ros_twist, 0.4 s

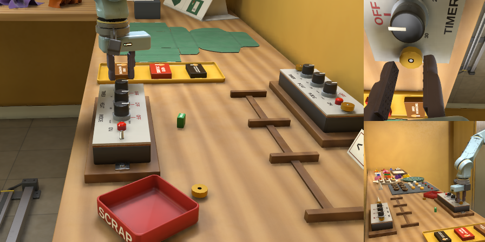R 545 135 88, 0 0 -100, -96 -27 0, 31. Camera 571 -777 398, 12 90 -42, 99 -12 3

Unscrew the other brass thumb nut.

twist: {linear: {x: 0.006, y: 0.029, z: 0.001}, angular: {x: 0.01, y: 0.00, z: -2.04}}
gripper: {position: 0.031}
